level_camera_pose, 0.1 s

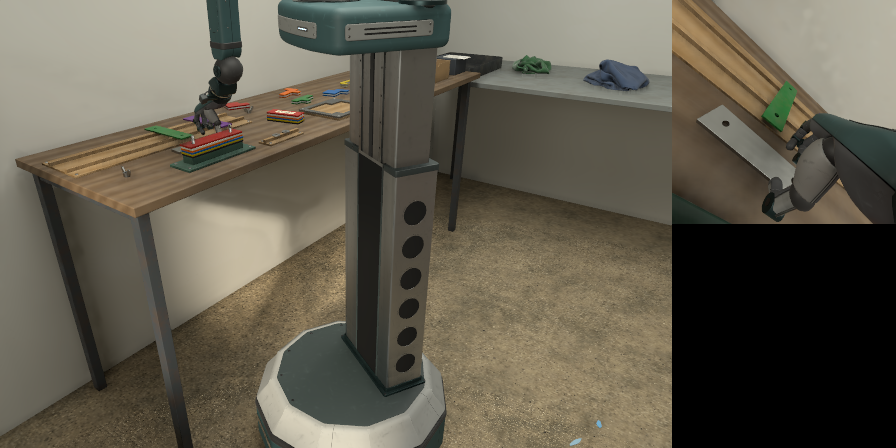R -380 457 1491, 1 100 1, -73 0 68, 30, tips 15 16 109, 16 77 109, 6 43 73. Base. Camera 1325, 0 45 89, 100 1 0
R405614623501600501427500568030t500500500i500500500m500500500 B500500500

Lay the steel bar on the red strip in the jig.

R405617623501600501427500568031t500498500i500501499
